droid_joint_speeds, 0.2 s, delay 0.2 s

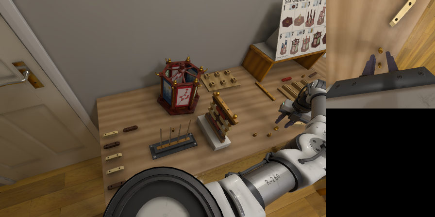R joints 74 84 -94 38 -91 82 1, 639 -572 60, 0 0 -100, -61 -79 0, 30. Torso joints 673. Base. Head 0 52. Camera 245 0 678, 62 0 -79, 0 -100 0

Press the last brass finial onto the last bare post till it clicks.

[-0.05, -0.08, -0.02, -0.11, -0.01, -0.07, -0.05, 0.73, 0.000, 0.000, 0.000, 0.00, 0.00, 0.00]
